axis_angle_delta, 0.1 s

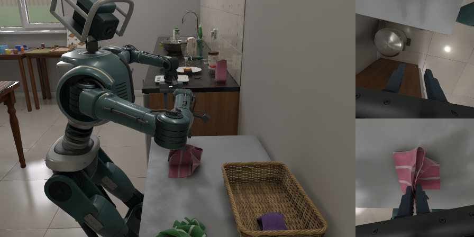R 346 -59 865, -1 18 -98, 9 -98 -18, 7. L 301 348 891, 0 0 -100, -100 1 0, 40. Base. Camera 318 -1151 1395, 1 93 -36, 100 -1 -1

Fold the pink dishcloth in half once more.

right position: 0.0 0.0 -0.1; gripper: 0.4
left position: 0.0 0.0 0.0
base: 0.0 0.0 0.0
